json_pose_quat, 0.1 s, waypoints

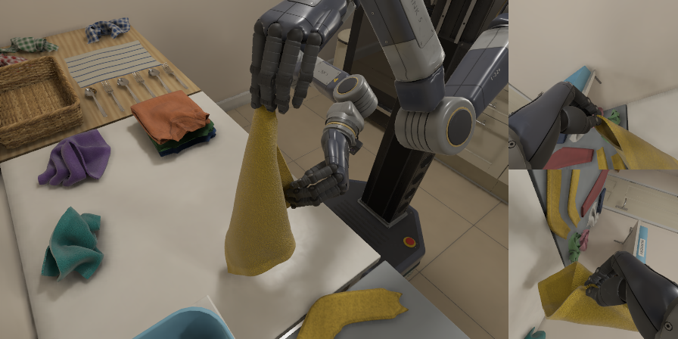R 582 162 956, 89 -18 -41, 20 98 0, 0, tips 14 40 124, 22 50 126, 4 48 126, -13 47 121, -28 49 109. L 647 153 1187, 39 15 -91, -85 -31 -42, 0, tips 15 -42 125, 22 -53 127, 4 -48 124, -12 -47 121, -28 -49 109. Base. Camera 853 434 1415, -39 -58 -71, -83 56 0
{"right": {"position": [0.582, 0.162, 0.956], "rotation": [0.542, 0.084, 0.835, -0.055], "gripper": 0.000, "thumb": [0.014, 0.040, 0.124], "index": [0.022, 0.050, 0.126], "middle": [0.004, 0.048, 0.126], "ring": [-0.013, 0.047, 0.121], "little": [-0.028, 0.049, 0.109]}, "left": {"position": [0.647, 0.153, 1.187], "rotation": [0.176, -0.801, 0.559, -0.122], "gripper": 0.000, "thumb": [0.015, -0.042, 0.125], "index": [0.022, -0.053, 0.127], "middle": [0.004, -0.048, 0.124], "ring": [-0.012, -0.047, 0.121], "little": [-0.028, -0.049, 0.109]}, "base": [0.000, 0.000, 0.000]}

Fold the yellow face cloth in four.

{"right": {"position": [0.582, 0.161, 0.956], "rotation": [0.535, 0.084, 0.839, -0.054], "gripper": 0.001, "thumb": [0.021, 0.085, 0.097], "index": [0.018, 0.024, 0.112], "middle": [0.006, 0.034, 0.117]}, "left": {"position": [0.646, 0.152, 1.188], "rotation": [0.176, -0.800, 0.560, -0.122], "thumb": [0.022, -0.088, 0.096], "index": [0.018, -0.024, 0.112], "middle": [0.005, -0.038, 0.118]}, "base": [0.014, 0.053, -0.145]}
